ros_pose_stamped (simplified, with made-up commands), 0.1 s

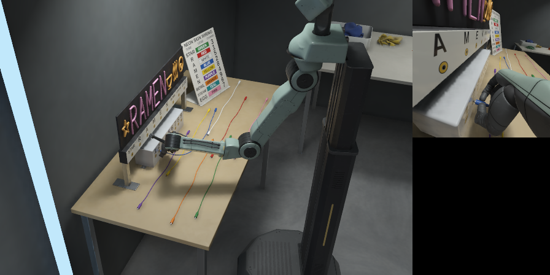R 690 -102 898, 43 -17 -88, -30 -95 3, 0, tips 21 43 128, 24 68 131, 8 54 77, -14 52 68. Base. Camera 323 1687 2305, 7 -81 -59, -100 -9 0
pose: {position: {x: 0.6900, y: -0.1021, z: 0.8982}, orientation: {x: 0.960, y: -0.144, z: 0.234, w: 0.053}}
gripper: {position: 0.0000}
thumb: {thumb_x: 0.0208, thumb_y: 0.0433, thumb_z: 0.1280}
index: {index_x: 0.0243, index_y: 0.0676, index_z: 0.1315}
middle: {middle_x: 0.0082, middle_y: 0.0538, middle_z: 0.0769}
ring: {ring_x: -0.0140, ring_y: 0.0516, ring_z: 0.0682}
base: {forward: 0.0000, left: 0.0000, turn_left: 0.000}

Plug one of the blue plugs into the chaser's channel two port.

pose: {position: {x: 0.6978, y: -0.1039, z: 0.8987}, orientation: {x: 0.960, y: -0.145, z: 0.235, w: 0.053}}
thumb: {thumb_x: 0.0255, thumb_y: 0.0608, thumb_z: 0.1186}
index: {index_x: 0.0283, index_y: 0.0497, index_z: 0.1195}
middle: {middle_x: 0.0082, middle_y: 0.0537, middle_z: 0.0769}
ring: {ring_x: -0.0140, ring_y: 0.0517, ring_z: 0.0676}
